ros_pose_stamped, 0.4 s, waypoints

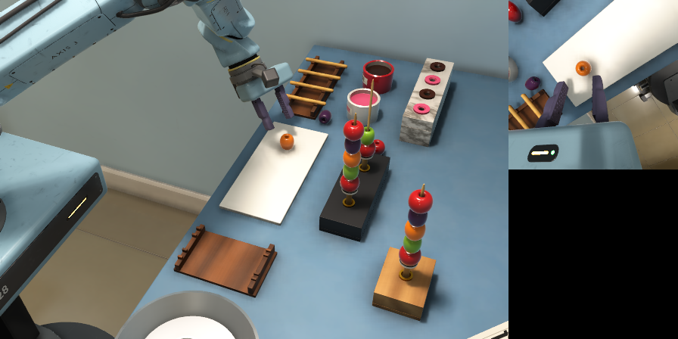R 386 449 64, 50 -23 -83, -41 -91 1, 40. Camera 739 -334 740, -33 66 -68, 91 40 -5
pose: {position: {x: 0.3863, y: 0.4488, z: 0.0641}, orientation: {x: 0.935, y: -0.201, z: 0.283, w: 0.064}}
gripper: {position: 0.0397}

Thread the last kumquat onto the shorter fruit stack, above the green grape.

pose: {position: {x: 0.4079, y: 0.4416, z: 0.0256}, orientation: {x: 0.935, y: -0.203, z: 0.284, w: 0.061}}
